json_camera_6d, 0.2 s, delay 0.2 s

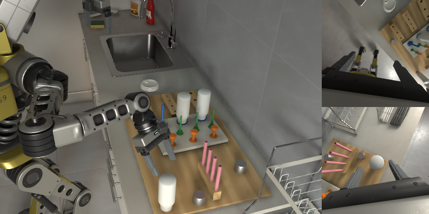R 9 173 1046, 37 89 26, -62 44 -65, 75. L -252 -323 1383, -2 81 58, 77 39 -51, 110. Base. Camera 949, 2 -81 -58
{"right": {"position": [0.009, 0.173, 1.046], "rotation": [0.690, -0.083, -0.719, -0.620, 0.444, -0.647], "gripper": 0.075}, "left": {"position": [-0.252, -0.323, 1.383], "rotation": [0.639, -0.437, 0.633, 0.768, 0.389, -0.508], "gripper": 0.110}, "base": [0.000, 0.000, 0.000]}

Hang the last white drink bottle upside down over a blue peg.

{"right": {"position": [0.008, 0.191, 1.056], "rotation": [0.667, -0.079, -0.741, -0.646, 0.434, -0.628], "gripper": 0.075}, "left": {"position": [-0.252, -0.323, 1.383], "rotation": [0.640, -0.437, 0.633, 0.768, 0.390, -0.508], "gripper": 0.110}, "base": [0.000, 0.000, 0.000]}
